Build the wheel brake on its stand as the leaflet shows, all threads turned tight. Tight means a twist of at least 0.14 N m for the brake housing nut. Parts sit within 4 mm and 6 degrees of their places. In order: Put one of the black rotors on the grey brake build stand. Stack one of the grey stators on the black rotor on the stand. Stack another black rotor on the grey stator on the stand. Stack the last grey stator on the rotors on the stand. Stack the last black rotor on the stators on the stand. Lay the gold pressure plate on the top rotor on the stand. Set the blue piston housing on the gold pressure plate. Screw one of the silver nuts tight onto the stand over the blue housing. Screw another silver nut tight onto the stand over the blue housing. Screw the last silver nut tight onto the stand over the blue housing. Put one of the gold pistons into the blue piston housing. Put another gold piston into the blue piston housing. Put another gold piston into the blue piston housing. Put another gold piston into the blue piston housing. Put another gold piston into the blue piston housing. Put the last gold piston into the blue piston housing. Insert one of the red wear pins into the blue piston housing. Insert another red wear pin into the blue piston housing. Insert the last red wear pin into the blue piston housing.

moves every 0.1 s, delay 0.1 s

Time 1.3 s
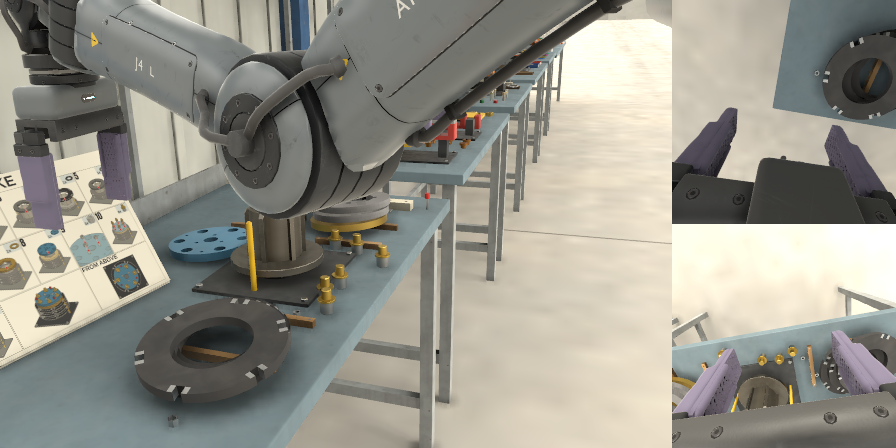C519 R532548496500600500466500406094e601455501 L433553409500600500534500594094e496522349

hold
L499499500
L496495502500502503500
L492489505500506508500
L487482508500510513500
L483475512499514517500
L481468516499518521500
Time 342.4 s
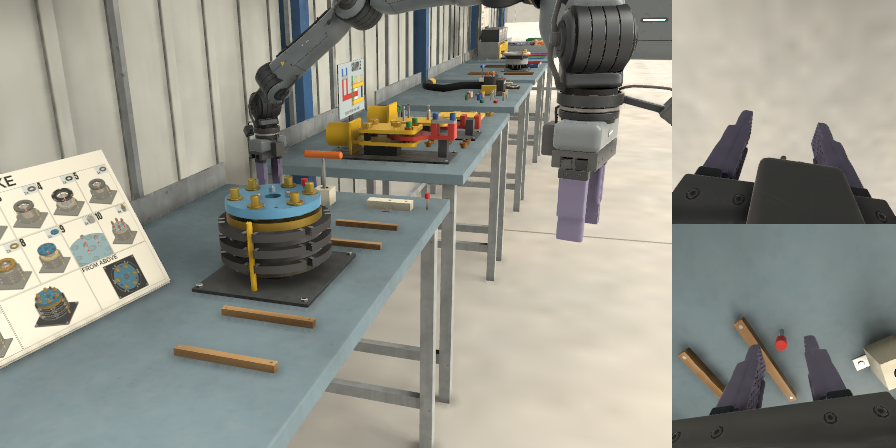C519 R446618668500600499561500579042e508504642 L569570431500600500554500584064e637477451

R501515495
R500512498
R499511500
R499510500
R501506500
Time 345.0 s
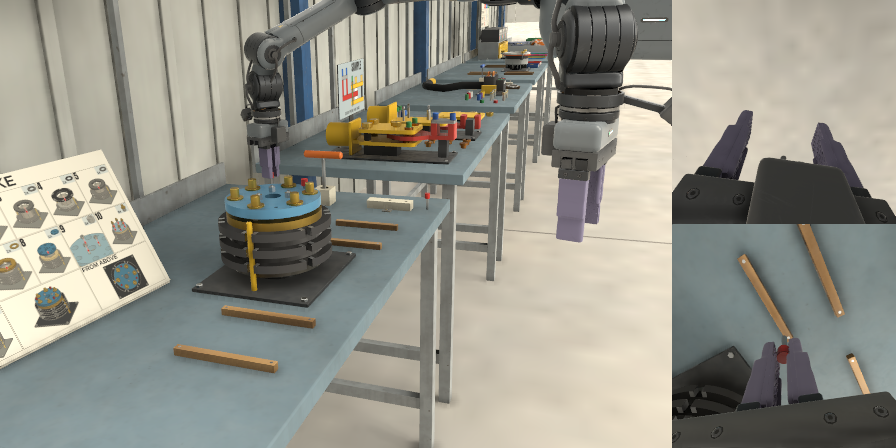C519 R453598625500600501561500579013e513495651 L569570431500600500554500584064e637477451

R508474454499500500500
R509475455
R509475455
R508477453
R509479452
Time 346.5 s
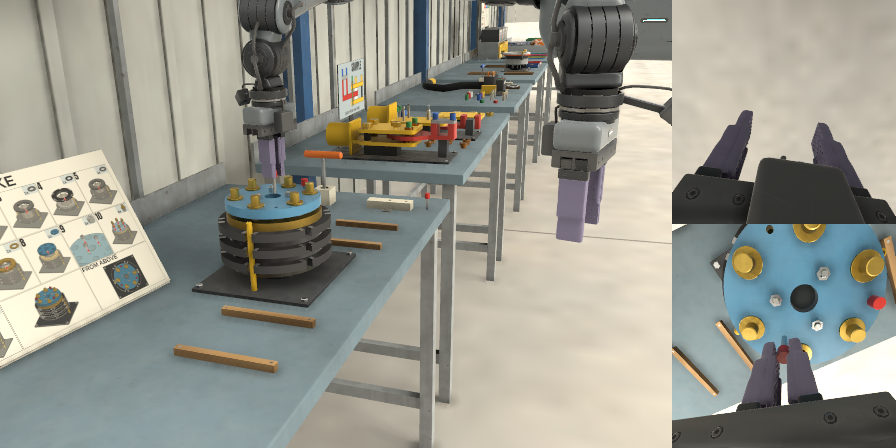C519 R465581543500600500561500579013e495489606 L569570431500600500554500584064e637477451

R503508486
hold
hold
hold
R500503500
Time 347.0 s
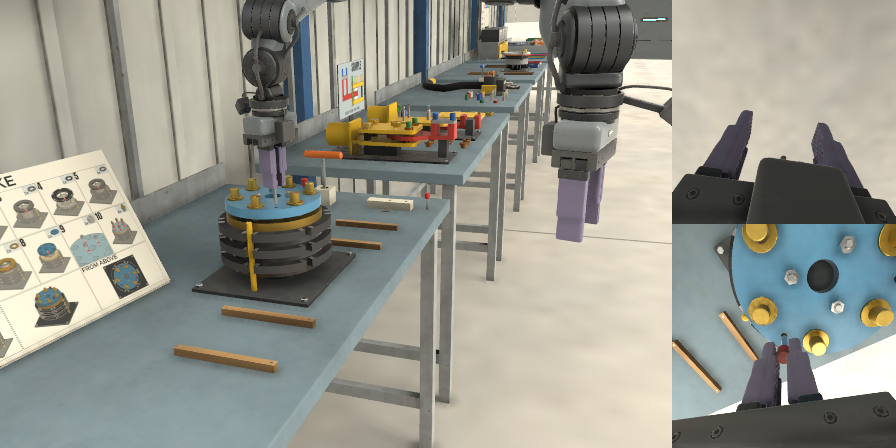C519 R466583540500600500561500579013e495488602 L569570431500600500554500584064e637477451

R500506499
R501507500
R500506500
R500508500
R500511500
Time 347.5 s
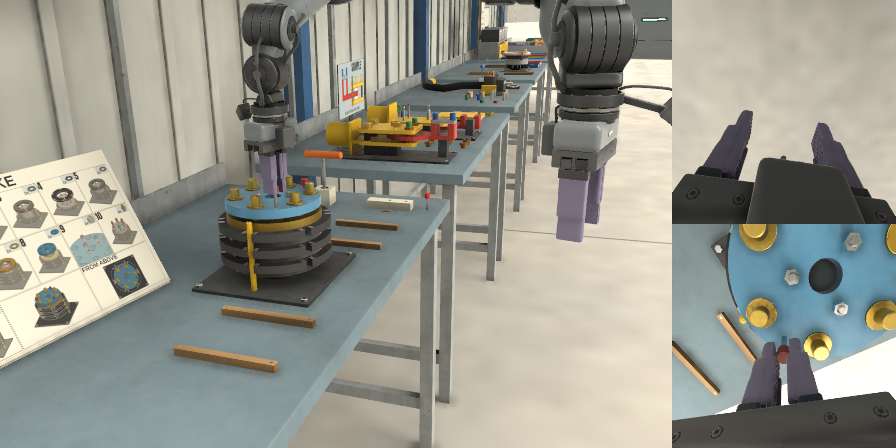C519 R466586540500600500561500579013e495490602 L569570431500600500554500584064e637477451

R500512500
R500511500
R500507500
hold
hold
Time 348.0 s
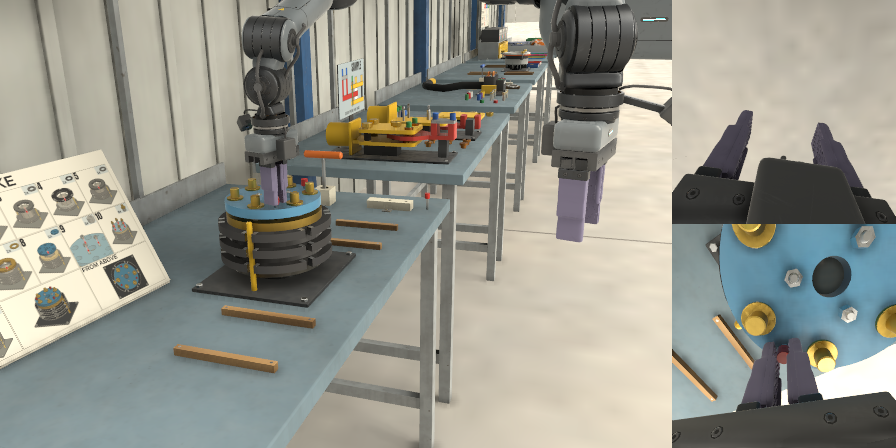C519 R466591540500600500561500579013e495492601 L569570431500600500554500584064e637477451

R500500500
hold
hold
hold
R500500500500500500512
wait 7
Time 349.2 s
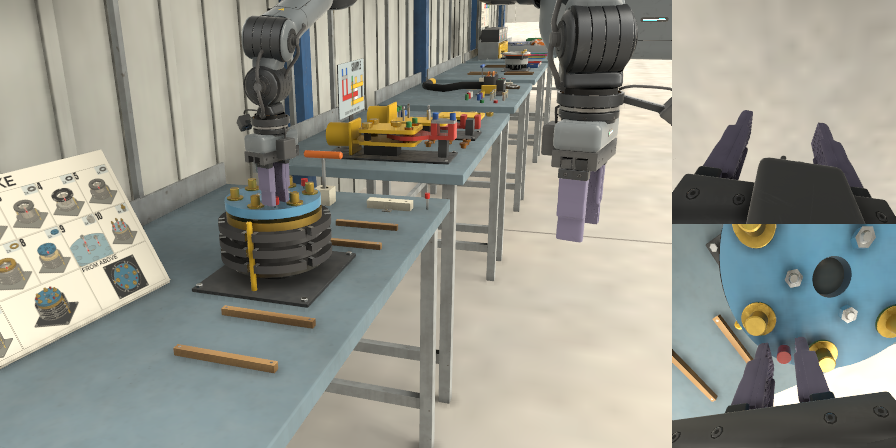C519 R466591540500600500561500579025e495492601 L569570431500600500554500584064e637477451

R501496501500500500517
R502487504
R505483514
R512488532
R519494547
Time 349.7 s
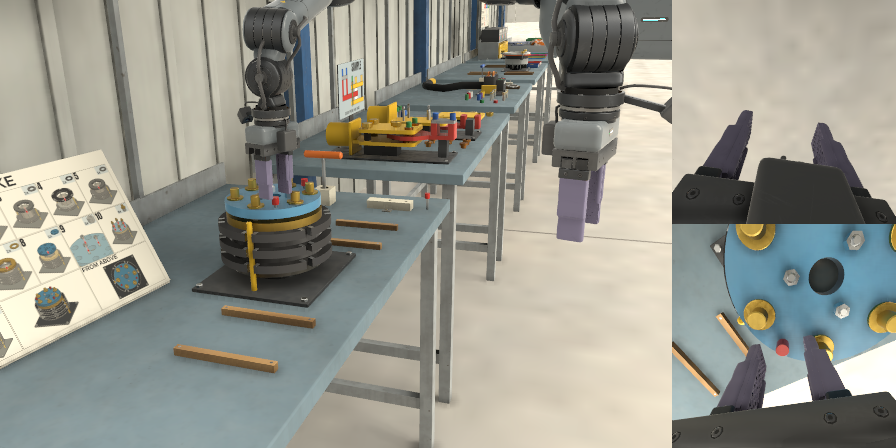C519 R467586541499600499561501579042e495490605 L569569431500600500554500584064e637477451

R520496549
R520496548
R520497548
R519500548
R519506547
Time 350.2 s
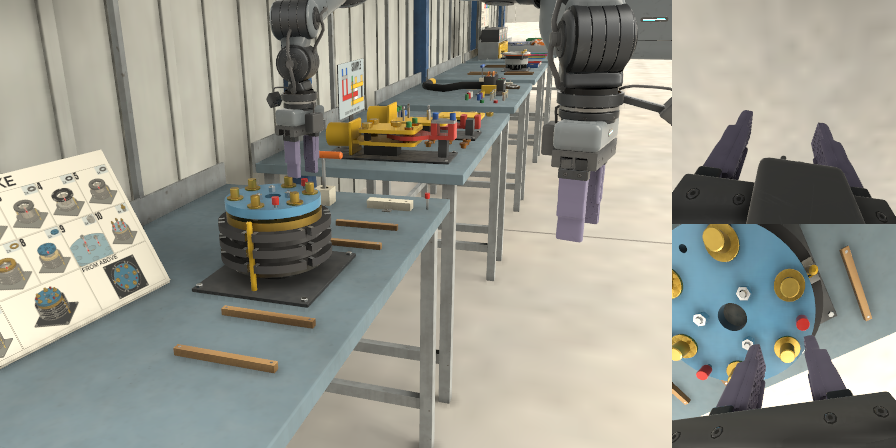C519 R478583568499600500561501579042e502492633 L569570431500600500554500584064e637477451

R519511547
R519516546
R518519545e528508536
R518520544e530508535
R519520544e530502531
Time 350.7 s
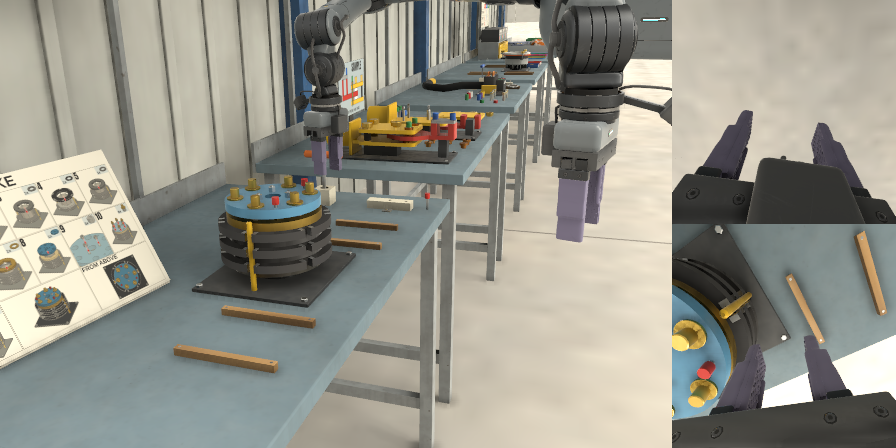C519 R490590593500600500561500579042e517496656 L569570431500600500554500584064e637477451

R519521545
R517520545
R517520544
R518521544e533498522
R518521544e534499521
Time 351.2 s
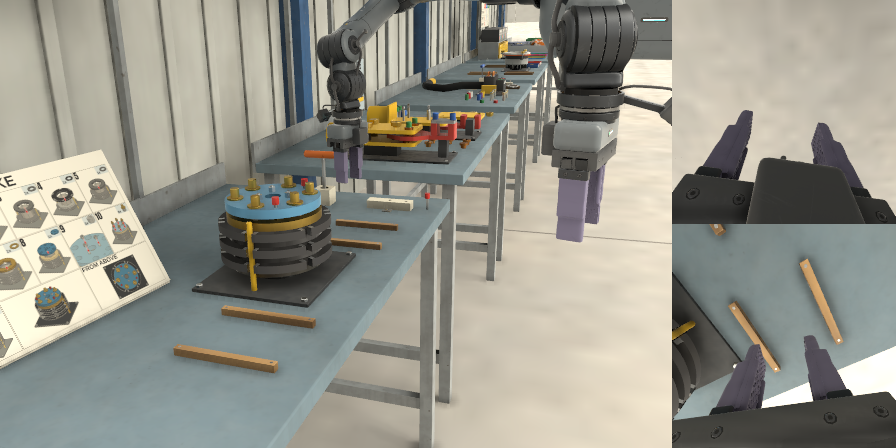C519 R502603620500600500561500579042e539495674 L569570431500600500554500584064e637477451

R517519541e530498516
R514515533e523496512
R509510523e516499507
R504504510e507499503
R501501502
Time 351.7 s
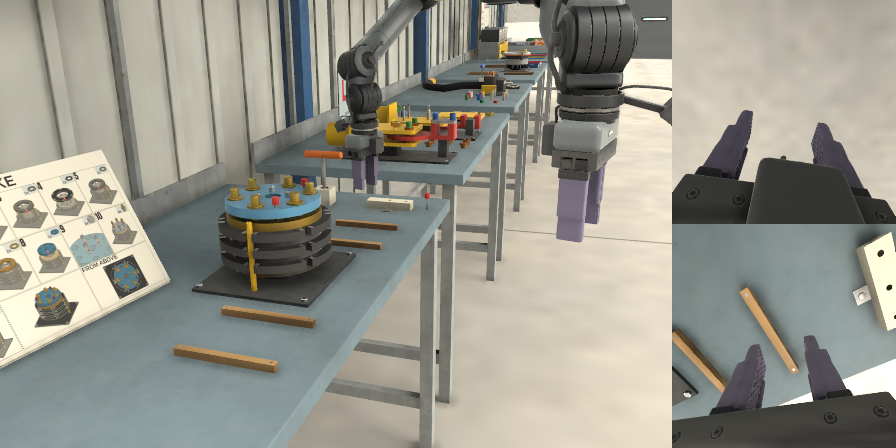C519 R510611637500600500561500579042e550494679 L569570431500600500554500584064e637477451

hold
hold
B501500498
B504502489
B508505475
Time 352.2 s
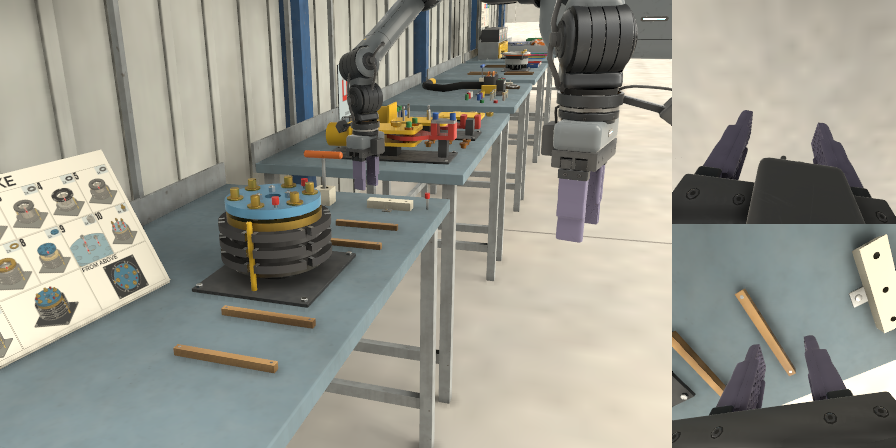C519 R510611638500600500561500579042e550494679 L569570431500600500554500584064e637477451

B513508461
R500500500 B518511450
B521512440
B523513434
B525514430
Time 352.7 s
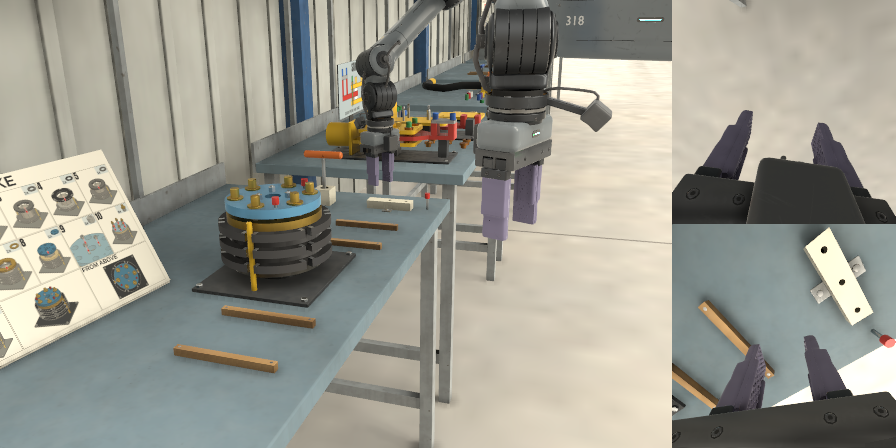C519 R521611648500600500573500568042e567494682 L546570435500600500567500574064e616477443

B525514430
B524513432
B522512438
B518510447
B515508457
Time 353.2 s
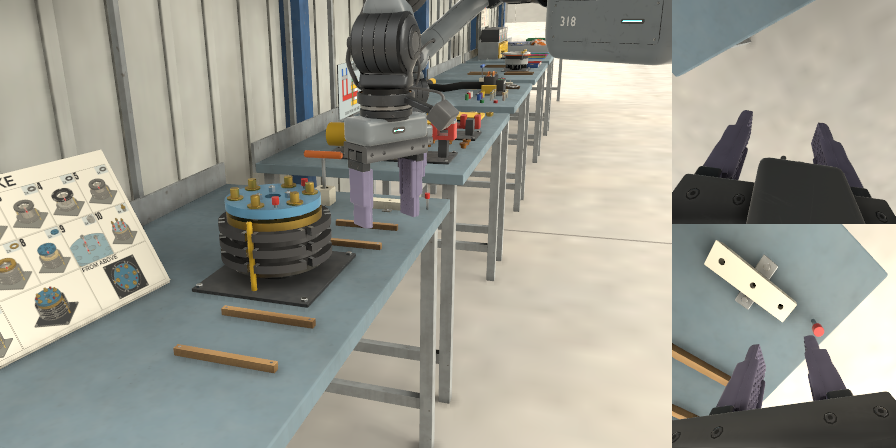C519 R542611660500600500588501547042e596494681 L510570448500600500584500554064e580477438

B510506470
B505504485
hold
hold
hold
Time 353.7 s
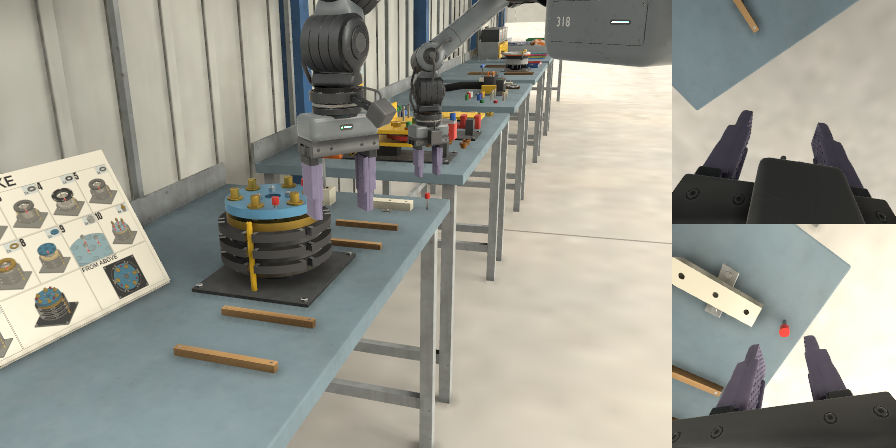C519 R551611663500600500593500538042e606494679 L498570455500600500589500546064e567477438

hold
hold
R500507500
R501513500
R501514499
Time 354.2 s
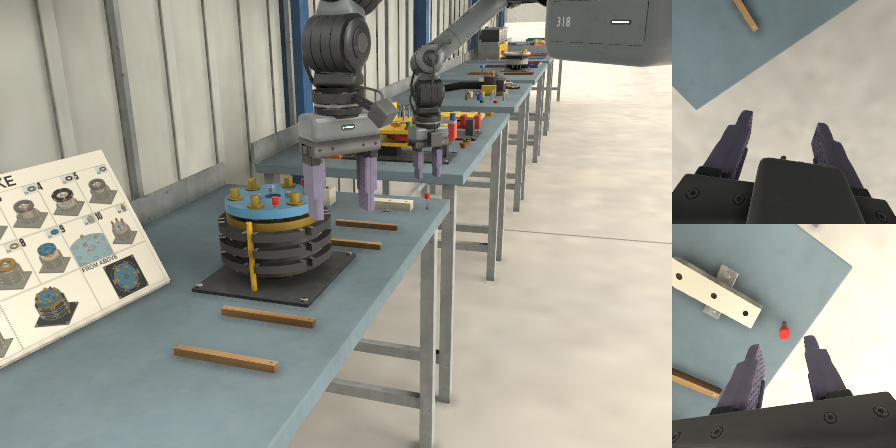C519 R551613663500600500592500538042e605494679 L499570455500600500589500546064e567477438

R501513499
R500508500
hold
hold
R500507500500500500483
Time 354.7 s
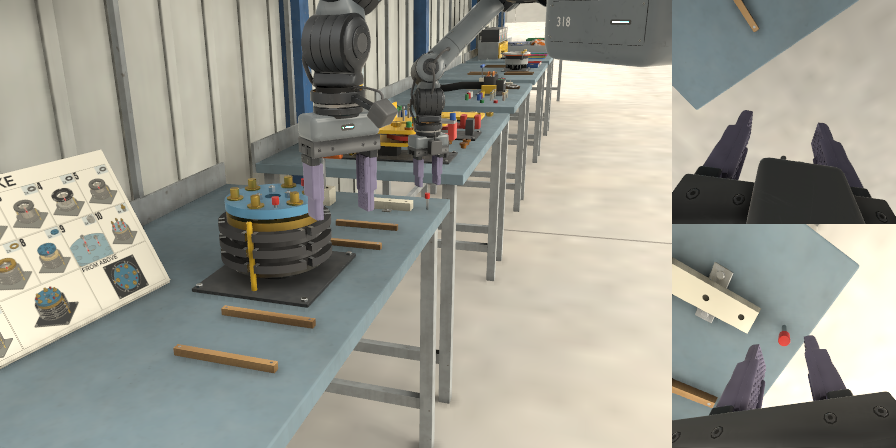C519 R551618663500600500592500538042e602496679 L499570455500600500589500546064e567477438

R499514500e492507500
R499514500e493507500
R500512501e494505500
R500511501e495505500
R500509500e495504500
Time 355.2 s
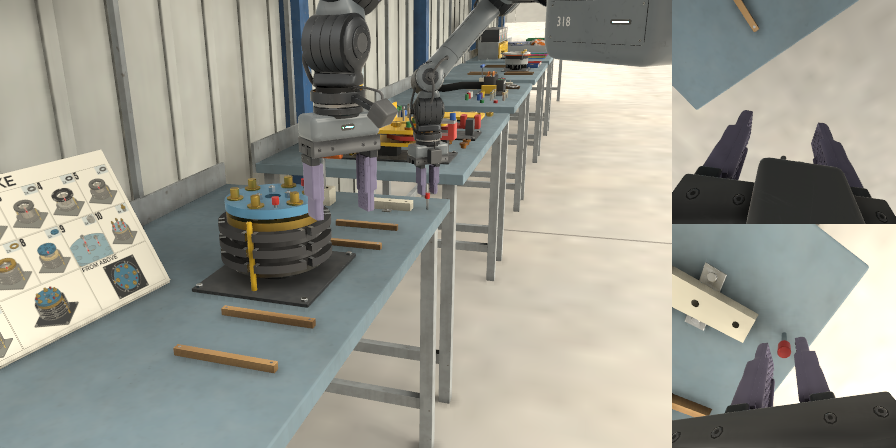C519 R551625663500600500592500538025e598499679 L499570455500600500589500546064e567477438

R500506500e497502500
Re499501500
hold
R500499500500500500485
hold
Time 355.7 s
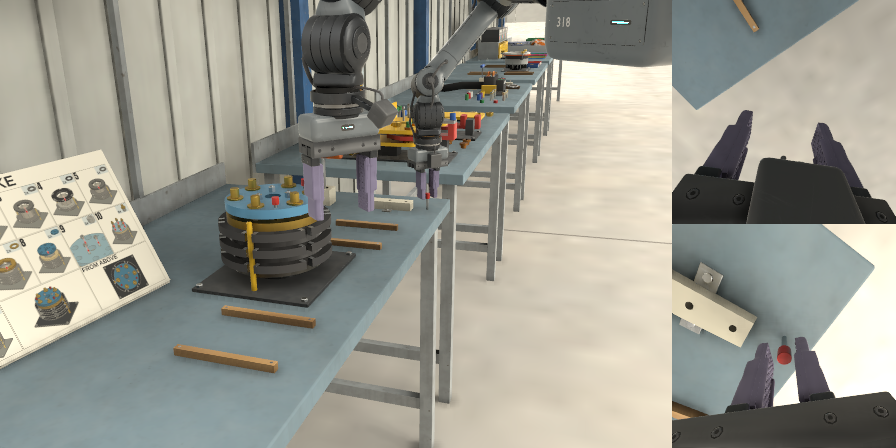C519 R551626663500600500592500538025e597500679 L499570455500600500589500546064e567477438

R500500500
hold
hold
hold
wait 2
R497489496
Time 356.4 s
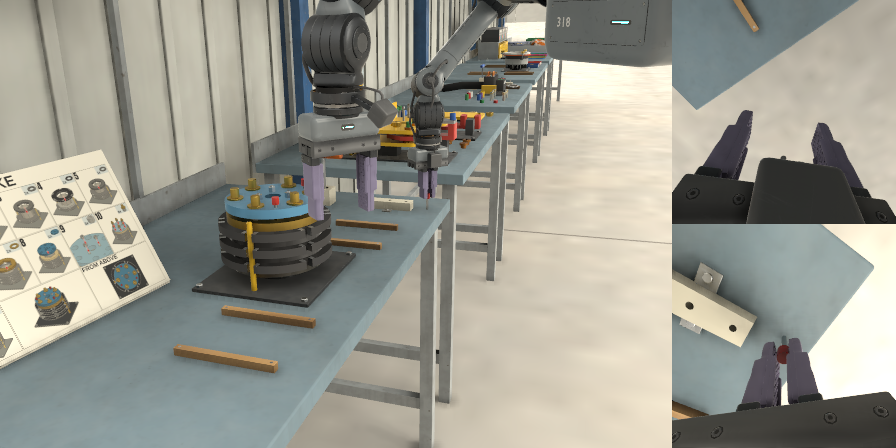C519 R551626663500600500593500538013e597500679 L499570455500600500589500546064e567477438

R492479490
R483478479e494499500
R474480468e479501500
R469480463e462494499
R470480463e453487497
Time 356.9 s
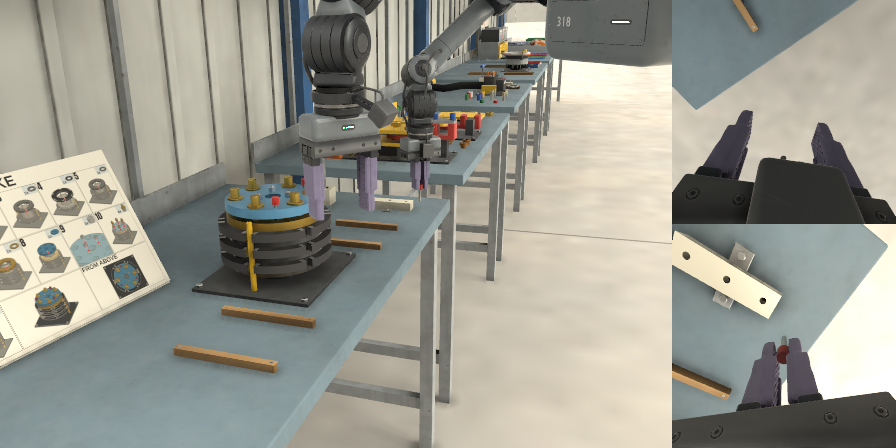C519 R543617654499600500593501538013e594498679 L499570455500600500589500546064e567477438

R471481462
R471481461
R470480461
R470480462
R469481462
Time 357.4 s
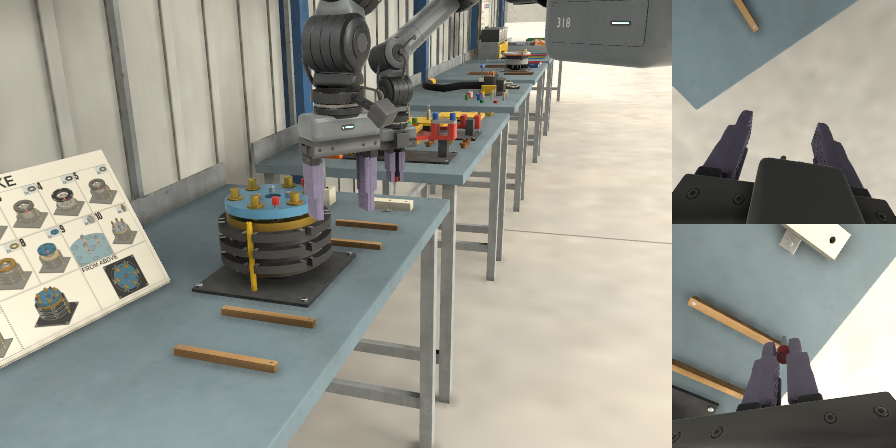C519 R524605632499600500593500538013e566496675 L499570455500600500589500546064e567477438

R470481463
R470480463
R470480463
R470481462e459492473
R471481462e461489471
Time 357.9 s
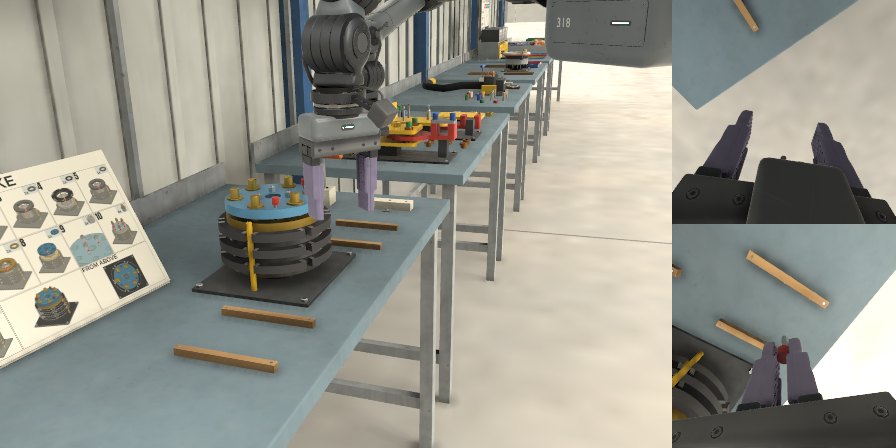C519 R508595613499600500593501538013e548495667 L499570455500600500589500546064e567477438

R470480462e464487468 Le500500500
R470480463
R470480463
R470480462
R470481462e475487463
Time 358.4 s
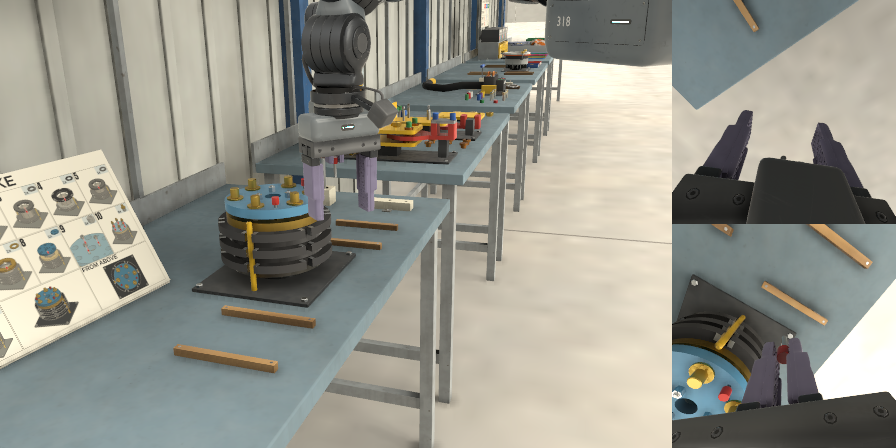C519 R489582591500600500593500538013e525488646 L499570455500600500589500546064e567477438

R470482462e476482457
R468484464e479483456
R465489466
R460500475
R455510483
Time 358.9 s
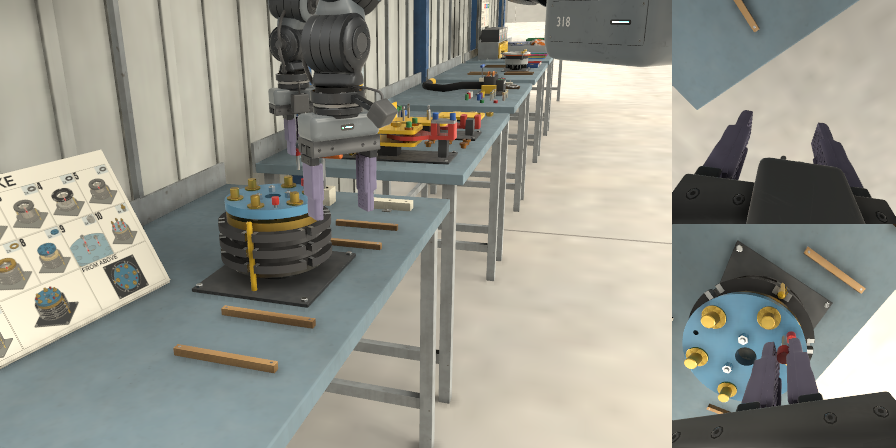C519 R472575573500600500593500538013e514481628 L499570455500600500589500546064e567477438

R452515488
R453515490
R461513492
R471510495
R484506498
